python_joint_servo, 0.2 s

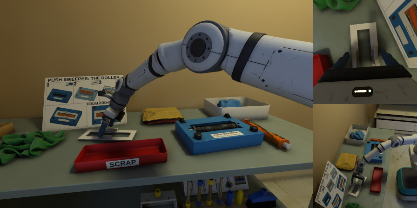R joints -29 65 49 27 46 124, 739 459 38, 17 47 -87, 93 -36 0, 98. Torso joints 380. Base. Camera 107 379 316, 93 -24 -27, -26 -97 -3
arm.servo_j([-0.506, 1.130, 0.856, 0.471, 0.800, 2.172])
arm.gripper.move(0.098)
torso.move(0.380)
base.move(0.000, 0.000, 0.000)

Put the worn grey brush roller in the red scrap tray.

arm.servo_j([-0.504, 1.080, 0.854, 0.452, 0.848, 2.196])
